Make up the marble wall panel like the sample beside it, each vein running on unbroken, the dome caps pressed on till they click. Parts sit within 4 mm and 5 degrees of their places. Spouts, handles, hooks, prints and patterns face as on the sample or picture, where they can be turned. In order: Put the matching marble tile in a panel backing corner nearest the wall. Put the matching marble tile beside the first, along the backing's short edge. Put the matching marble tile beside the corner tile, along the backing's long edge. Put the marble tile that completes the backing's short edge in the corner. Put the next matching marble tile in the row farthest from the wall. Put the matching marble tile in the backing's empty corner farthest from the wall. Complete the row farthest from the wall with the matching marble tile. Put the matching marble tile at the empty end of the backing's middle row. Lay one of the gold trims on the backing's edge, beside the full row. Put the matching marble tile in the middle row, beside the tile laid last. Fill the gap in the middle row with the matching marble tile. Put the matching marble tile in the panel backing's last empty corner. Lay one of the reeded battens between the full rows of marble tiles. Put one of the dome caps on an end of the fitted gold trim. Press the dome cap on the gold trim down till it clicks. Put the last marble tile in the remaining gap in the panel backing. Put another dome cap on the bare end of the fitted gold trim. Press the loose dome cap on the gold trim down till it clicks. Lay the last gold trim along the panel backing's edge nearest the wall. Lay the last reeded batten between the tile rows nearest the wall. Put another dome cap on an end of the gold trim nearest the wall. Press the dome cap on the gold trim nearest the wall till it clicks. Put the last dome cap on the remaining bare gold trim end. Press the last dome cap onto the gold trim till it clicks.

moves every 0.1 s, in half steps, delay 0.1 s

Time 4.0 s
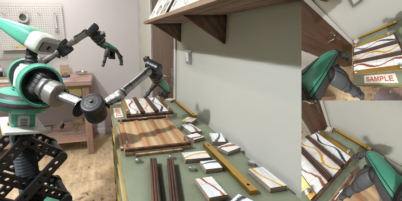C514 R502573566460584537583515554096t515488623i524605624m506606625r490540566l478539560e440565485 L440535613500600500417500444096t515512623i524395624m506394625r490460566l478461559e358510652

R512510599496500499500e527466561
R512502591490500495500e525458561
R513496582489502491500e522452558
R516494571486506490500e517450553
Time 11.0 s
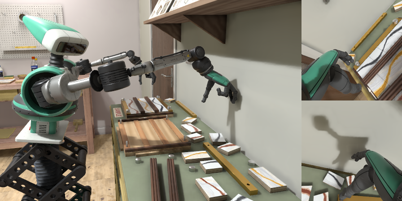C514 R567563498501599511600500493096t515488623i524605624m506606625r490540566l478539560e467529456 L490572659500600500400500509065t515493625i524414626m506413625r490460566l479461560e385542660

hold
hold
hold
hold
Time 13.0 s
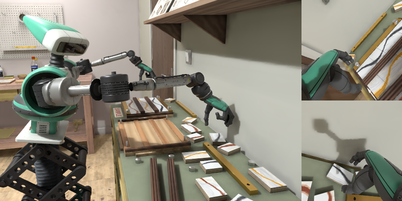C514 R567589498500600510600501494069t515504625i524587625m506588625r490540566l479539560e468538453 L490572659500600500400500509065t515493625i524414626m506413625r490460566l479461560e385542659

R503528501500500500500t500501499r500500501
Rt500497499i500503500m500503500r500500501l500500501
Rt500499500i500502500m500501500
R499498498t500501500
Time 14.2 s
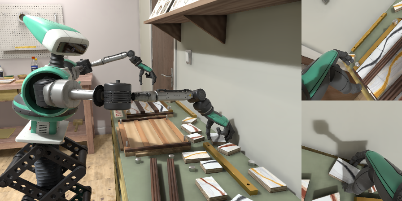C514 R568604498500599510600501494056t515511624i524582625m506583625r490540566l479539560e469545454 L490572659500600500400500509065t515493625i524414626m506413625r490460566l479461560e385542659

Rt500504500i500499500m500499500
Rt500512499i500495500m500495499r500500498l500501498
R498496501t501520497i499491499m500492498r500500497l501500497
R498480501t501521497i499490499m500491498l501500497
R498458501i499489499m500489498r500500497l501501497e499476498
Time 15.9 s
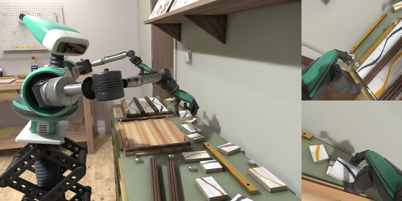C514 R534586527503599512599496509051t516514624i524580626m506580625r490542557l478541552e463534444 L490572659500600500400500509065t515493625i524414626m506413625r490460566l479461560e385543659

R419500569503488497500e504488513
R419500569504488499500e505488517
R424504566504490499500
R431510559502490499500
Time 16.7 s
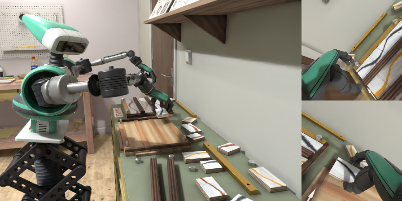C514 R509591549504599515597493522051t516514624i524580626m506580625r490543556l478542551e466533452 L490572659500600500400500509065t515493625i524414626m506413625r490460566l479461560e385542659

hold
hold
R497510499497502499500
R497522497494502495500
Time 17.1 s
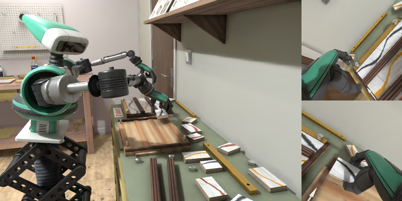C514 R509591549504599516597492522051t516514624i524580626m506580625r490543556l478542551e466534452 L490572659500600500400500509065t515493625i524414626m506413625r490460566l479461560e385542659

R497530497e504504507
R499528498
R500524500
R499516503
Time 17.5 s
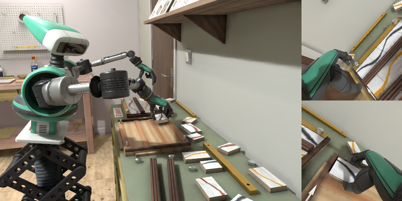C514 R508597548506599513597491521051t516514624i524580626m506580625r490543556l478542551e467535453 L490573659500600500400500509065t515493625i524414626m506413625r490460566l479461560e385543659

R494512502499500503500
R493506504499500504500t500507500i499497500m500497500
R497504503499500509500t500502500i500499500m500499500
R501504502498500513500t500499500i500501500m500501500
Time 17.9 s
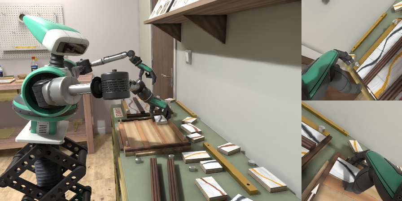C514 R507599549504599513598493521051t515514624i524580626m506580626r490543556l478542551e468536454 L490572659500600500400500509065t515493625i524414626m506413625r490460566l479461560e385543659

Rt500498500i500501500m500501500
R500500500499500504500t500497500i500502500m500501500
R498500501t500497500i500502500m500502500
Rt500496500i500504500m500504500
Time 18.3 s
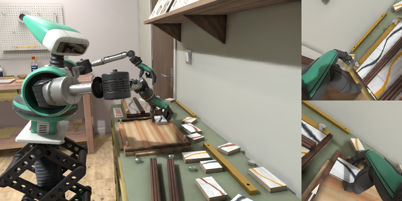C514 R507600549498599512598499521055t515511624i524582626m506582626r490543556l478542551e468536455 L490572659500600500400500509065t515493625i524414626m506413625r490460566l479461560e385543659

Ri500503500m500505500
hold
R500496500m500503500 L503500501500498500500
R500478500m500502500 L518506503500488500500
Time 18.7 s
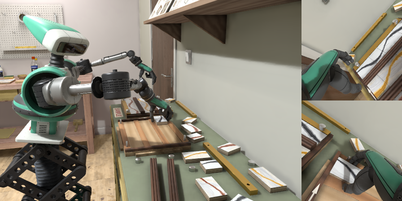C514 R507600549498599512598499521062t515508624i524585626m506586625r490543556l478542551e468536455 L490572659500600500400500509065t515493625i524414626m506413625r490460566l479461560e385543659

R503456495m500500499r500499502l500499501 L538514507500476500500i500499500m500499500
R508440472497498499500m500499500l501498503e485474473 L562524512500460500500
R516436445497496499500r500498506l501498507e475472453 L581530519500448500500t500501500i500498500
R522448418498492501500e463482430 L592534520502440499500m500499500
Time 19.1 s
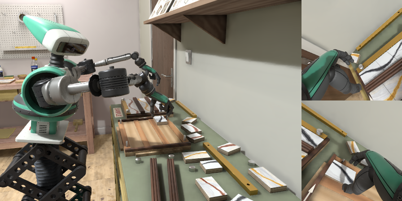C514 R508591546499599510598499522063t515508624i524585626m506586625r490542558l478540553e467533452 L500576661500600499401500488066t515493625i524413626m506413625r490460566l479461560e391542658

R529468399496490501500r500499504l500499504 L596536520502438499500t500502500m500499500
R531478390496490499500r500500502l500500502 L599538522502436499500
R533478389496490499500r500500502 L599538522502436499500m500499500
R532478387496490501500r500500502 L581548517502446499500
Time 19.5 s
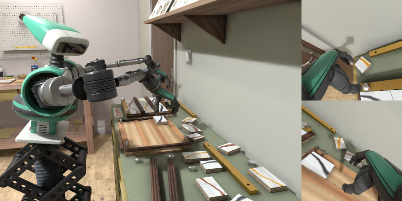C514 R514584525499600508596499528063t515508624i524585626m506586625r490540563l478539559e458532437 L520584666499600499415499447069t515495625i524412626m506412625r490460566l479461560e412542651

R533478385496490501500r500500502l501500501e448510441 L560554513502460499500
R531478385496490499500e448510447 L534552508502476499500
R528478389496490499500t500499500i500501500e453512456 L514544504
R527480391496490499500e457514463 L503526503502496499500
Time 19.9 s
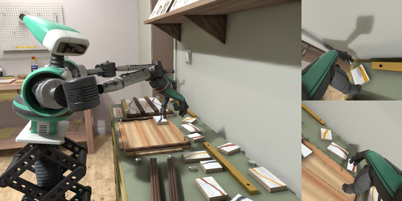C514 R521579501498600506594500535063t515508624i524585626m506586625r490540566l479539560e447535424 L531594668499600499431499428069t515495625i524412626m506411625r490460566l479461560e430545637

R527478393495490497500e461512470
R529480392495488497500e468510477
R529480390496488499500m500501500
R528480395496490499500
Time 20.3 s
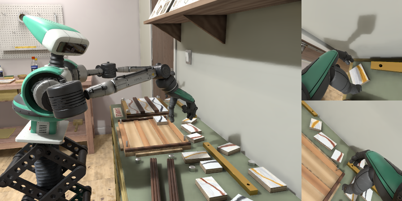C514 R527575479499600503590500543064t515507624i524586626m506586625r490541566l479539560e439538417 L531596669499600500432499427069t515495625i524412626m506411625r490460566l479461560e430546636

R527482404496492499500
R522486424496492499500
R514490445497494499500
R508494470
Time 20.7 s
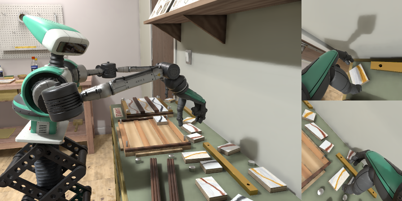C514 R533572461499600501588501548064t515507624i524586626m506587625r490541566l479539560e436539416 L531597669499600500432500427069t515495625i524412626m506411625r490460566l479461560e430546636

hold
hold
hold
L496516501
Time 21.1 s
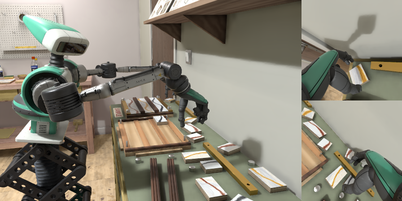C514 R533571458499600500587501549064t515507624i524586626m506587625r490541566l479539560e436539415 L531596669499600500432500427069t515495625i524412626m506411625r490460566l479461560e430546636

L495532504t500498500m500502500
L495542504i500499500
L497536503t500492500i500502500m500504500r500500498l500500498
L498524501t500497500m500504500r500500501l501500500
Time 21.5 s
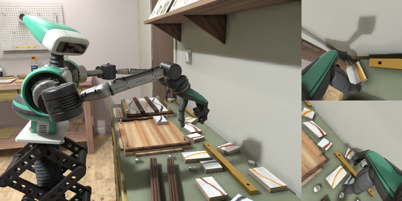C514 R533571458499600500587501549064t515507624i524586626m506587625r490541566l479539560e436539415 L530603669499600500432499427067t515494625i524411626m506413625r490460566l479461560e430549637

L500512500t500497500i500508500m500505500r500500501
Lt500497500i500503500m500505500r500500501l500500501
Li500503500m500503500
Lt500498500m500501500
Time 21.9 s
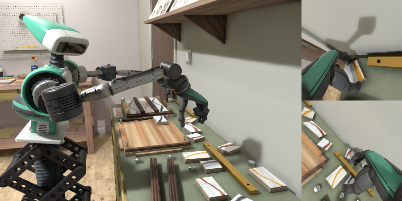C514 R533571458499600500587501549064t515507624i524586626m506587625r490541566l479539560e436539415 L530605669499600500432500427058t515490625i524417626m506418625r490460566l479461560e430550637

L500496500t500490499i500504499m500505499r500500498l500500498
L497478499t501481498i499508499m500509498r500500497l501500497
L497456499t501479497i499509499m500511498
L496432493499504498500i499511499m500512498r500500497l501499497e488466514
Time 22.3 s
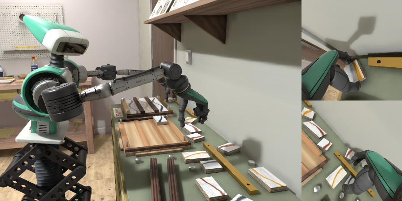C514 R533571458499600500587501549064t515507624i524586626m506587625r490541566l479539560e436539415 L530603669499600500432500427055t515488625i524418625m506418625r490460564l479461557e430550637

L493422479500510500500t501483498i500509499m500511498r500500497
L483428453500522500500t500486499i500507500m500509499l501499498
L473446427500534500500t500488499i500506500m500508499r500500497l500500498
L464472411500542500500t500490499i499505500m500506499l500500498
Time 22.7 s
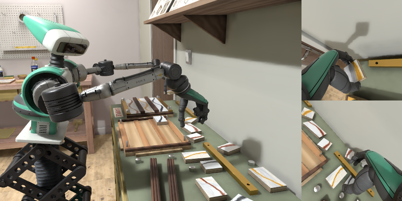C514 R533571458499600500587501549064t515507624i524586626m506587625r490541566l479539560e436539415 L528588662500600500424500435055t515488625i524418625m506418625r490460561l479460555e426543641

L463488401500548500500t500491499i500504500r500499497l500500498
L462500397498550501500t500492499m500505499l500499498e456500528
L461502395499550503500e463498522
L461500395498550501500i499503499r500499499e472500517
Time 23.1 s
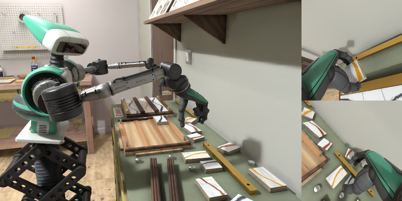C514 R533571458499600500587501549064t515507624i524586626m506587625r490541566l479539560e436539415 L520586642500600501407501463056t515489624i524418626m506419625r490459558l479459552e415543649

L461504395498550501500r499498499e477506513
L463500394498550501500e482506510
L463500394499550503500i500503500e489504505
L461500395499550503500e498500501
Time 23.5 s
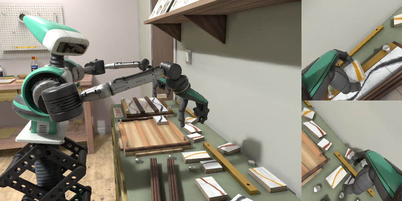C514 R533571458499600500587501549064t515507624i524586626m506587625r490541566l479539560e436539415 L512586620500600501400500498056t515489624i523418625m506419625r490458557l478459552e410543652

L463498394498550501500
L462500392498550501500
L461502395498550501500
L463500394500550500500
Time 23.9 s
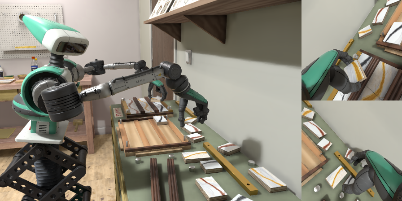C514 R533571458499600500587501549064t515507624i524586626m506587625r490541566l479539560e436539415 L504586598500600500406500533056t515489624i524418625m506419625r490457557l478459552e410543652

L463500394500550500500
L461500395498548501500e530498482
L461500395498548501500
L461500395498548501500
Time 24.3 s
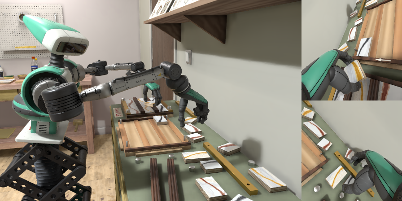C514 R533571458499600500587501549064t515507624i524586626m506587625r490541566l479539560e436539415 L495586577500600500423500564056t515489624i524418625m506419625r490457557l478459552e415544649

L461498395500550500500
L462498397500550500500
L462500397500548500500e548502460
L463506401498546501500e550504453
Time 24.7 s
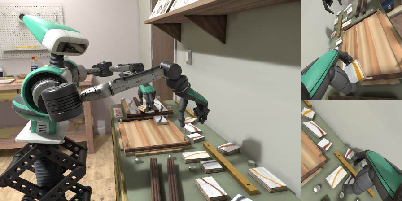C514 R533571458499600500587501549064t515507624i524586626m506587625r490541566l479539560e436539415 L487586555500600501451500587056t515489624i524418625m506419625r490457557l478459552e424545643

L465516408498542501500e546510452
L474534429498534501500
L483548451500522500500
L490552476500512500500
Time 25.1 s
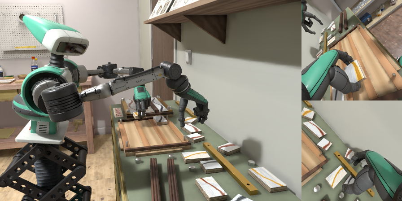C514 R533571458499600500587501549064t515507624i524586626m506587625r490541566l479539560e436539415 L481591538500600500476500597056t515489624i524418625m506419625r490457557l478459552e433547633

L495544491t500493500i500503500m500504499
L500530500t500498500i500501500m500501500
L498518501t500501500i500499500m500499500
Lt500501500i500498500
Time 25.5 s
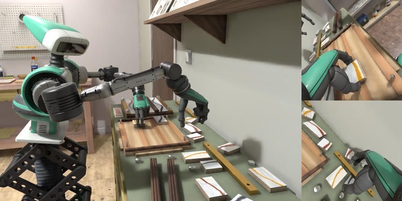C514 R533571458499600500587501549064t515507624i524586626m506587625r490541566l479539560e436539415 L480599536500600500480500598057t515490624i524418625m506418625r490457557l478459552e435552631

Lt500502500i500498500m500498500
L500500500t500502500i500497500m500497500
Lt500505500i500495500m500495500r500501501l500500501
Lt500503500i500496500r500502503l501502503
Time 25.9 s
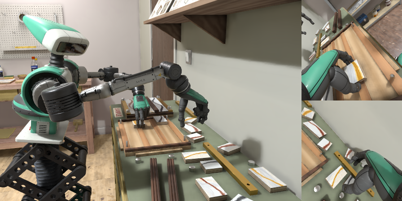C514 R533571458499600500587501549064t515507624i524586626m506587625r490541566l479539560e436539415 L480600536500600500480500598062t515492624i524415625m507415625r490457557l478459552e435552631

Lr501503504l501502505
L500496500r500501506
L500480500l500500503
L500462500500496500500r500499503l500500503
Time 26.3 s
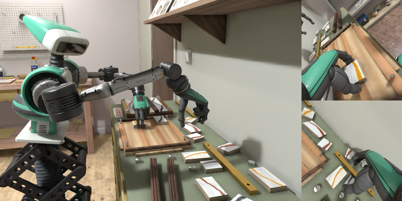C514 R533571458499600500587501549064t515507624i524586626m506587625r490541566l479539560e436539415 L480599536500600500480500598068t515494624i524412625m507412625r490460562l479461557e435552631

L500458500500472500500r500500502l500500502e495464510
L500464500500446500500r500500502l500500502
L499478503500428500500
L498490501500418500500r500500501
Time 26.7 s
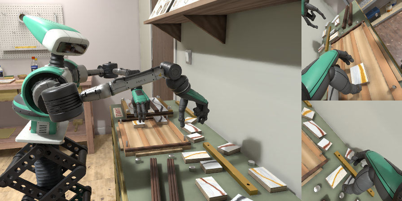C514 R533571458499600500587501549064t515507624i524586626m506587625r490541566l479539560e436539415 L480592536500600500455500590068t515495624i524412625m507412625r490460565l478461559e434546633

L498496501500414500500
L499496498500414500500
L499496498500414500500
L500496500500414500500t500499500i500501500e531482453
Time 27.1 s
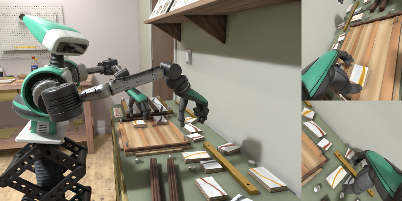C514 R533571458499600500587501549064t515507624i524586626m506587625r490541566l479539560e436539415 L480591536500600500412500548068t515495624i524412625m507412625r490460566l478461560e435541631

L500496500500418500500
L497498499500426500500
L497498499500440500500e524486451
L498498501502458499500
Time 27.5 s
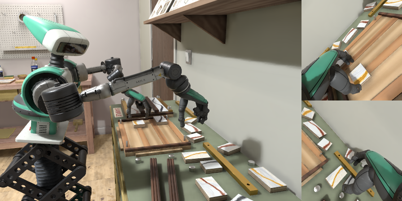C514 R533571458499600500587501549064t515507624i524586626m506587625r490541566l479539560e436539415 L480590536500600499400500495067t515494624i524413625m507412625r490460566l478461560e441538621

L500498500503478501500
L498500501501492502500
hold
hold
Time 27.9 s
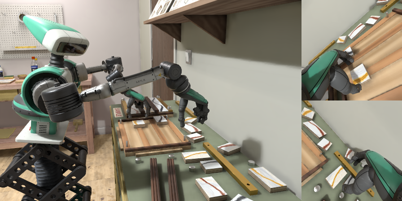C514 R533571458499600500587501549064t515507624i524586626m506587625r490541566l479539560e436539415 L480590536500600500402500480067t515494624i524413625m507412625r490460566l478461560e443536615

L499518498
L499534498t500497500i500503500m500503500
L498540501t500496500i500502500m500502500
L498536501t500490500i500505500m500505499r500500498l501500498
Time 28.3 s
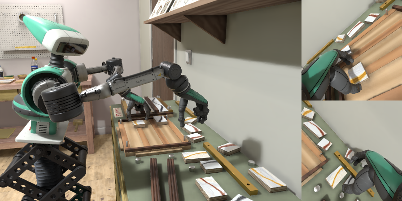C514 R533571458499600500587501549064t515507624i524586626m506587625r490541566l479539560e436539415 L480594536499600500402499480064t515493624i524414625m507413625r490460566l478461560e444538615

L498524501t500496500i500504500m500504500r500500501l501500500
L500512500t500496500i500505500m500505500r500500501
Lt500498500i500504500m500505500l500500501
Lt500495500i500502500m500502500
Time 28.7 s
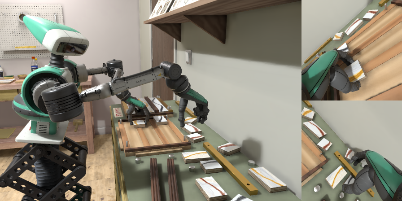C514 R533571458499600500587501549064t515507624i524586626m506587625r490541566l479539560e436539415 L480599536499600500402499480054t515487624i524419625m506418625r490460566l479461559e444541615

Lt501486498i499506499m500505499r500500497l500500498
L500496500t501477496i499509499m500508498
L500484500t501479496r500500497l501500497
L501468502t501481497i499511499m499510498r500500497l501499497
L508458518501500497500t501485498i499510500m499509499r500500497
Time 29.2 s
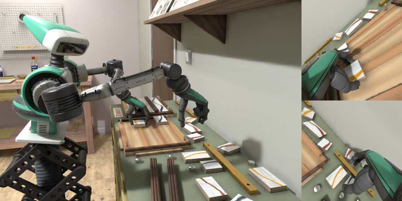C514 R533571458499600500587501549064t515507624i524586626m506587625r490541566l479539560e436539415 L480598536499600500402499480050t515484624i524419625m507419625r490460563l479461557e444541615

L516458537501500496500t501487499i500508500m500507499r500500497l500500498
L523474554502500493500t501488498m500506499r500500497l500500498e476482543
L527490559501500491500t501490499i500506499m500505499l500500498
L524500551501500491500t501491499i499505499m500504499r500499497l500499498
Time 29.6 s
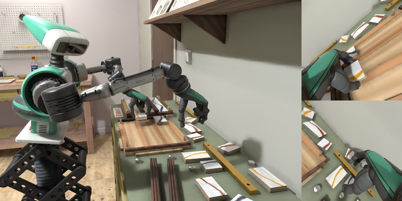C514 R533571458499600500587501549064t515507624i524586626m506587625r490541566l479539560e436539415 L483591543502600501402502480051t515485624i524420626m506420625r490460560l479460554e441537621

L517506534t501492499i499504499l500499498
L507504517501500497500m500503499
L502500506r499499499l500499499
Lt500490499i500505500m500504499
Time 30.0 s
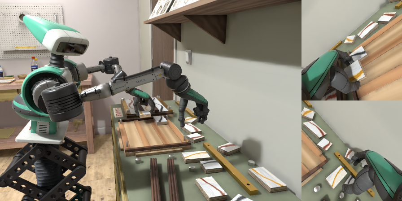C514 R533571458499600500587501549064t515507624i524586626m506587625r490541566l479539560e436539415 L487591550506600501402506481051t515486624i523420625m506420625r490459557l478459552e437537627

Lt500489499i500506500r500499499
L500502500t501488499m500505500r500498499
L498510501499500498500
L496520499499498498500t501489499
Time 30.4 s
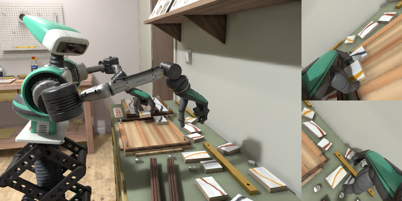C514 R533571458499600500587501549064t515507624i524586626m506587625r490541566l479539560e436539415 L487591551507600502402507480051t515485624i524420625m507419625r490458556l478458551e437537627

L496528499
L497530499t501491499l500500499
L500526500i499505500m499504499
L501518502t501492499
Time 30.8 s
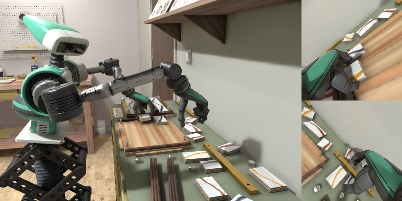C514 R533571458499600500587501549064t515507624i524586626m506587625r490541566l479539560e436539415 L486597550507600502402508480051t515485624i524420625m507419626r490457556l478458551e438540627

L497510503498500501500l501500501
L493506504497500503500t500494499i500504499m500503499l500500501
L495504504497500509500t500498500i500501500m500501500e497496503
L499504503498500513500t500501500i500499500m500499500l500500499
